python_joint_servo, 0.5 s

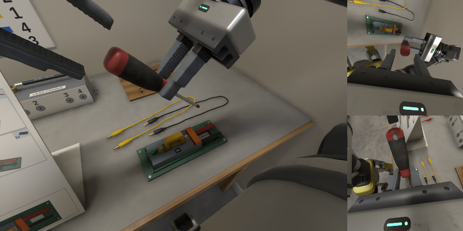R joints 134 75 -105 134 -42 62 151, 281 -123 239, 4 70 -71, 100 -5 0, 26. L joints 144 36 -105 117 -26 47 -116, 285 -40 315, -4 -71 -71, -4 -71 71, 50. Torso joints 341. Base. Head -30 47. Camera 109 -40 374, 59 -34 -73, -50 -86 0
right.servo_j([2.341, 1.313, -1.826, 2.347, -0.726, 1.083, 2.633])
right.gripper.move(0.026)
left.servo_j([2.514, 0.626, -1.834, 2.041, -0.446, 0.812, -2.029])
left.gripper.move(0.050)
torso.move(0.341)
base.move(0.000, 0.000, 0.000)
head.move(-0.528, 0.822)

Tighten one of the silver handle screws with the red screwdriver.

right.servo_j([2.340, 1.313, -1.826, 2.347, -0.727, 1.083, 2.632])
right.gripper.move(0.016)
left.servo_j([2.474, 0.463, -1.889, 2.074, -0.498, 0.602, -1.990])
head.move(-0.528, 0.821)
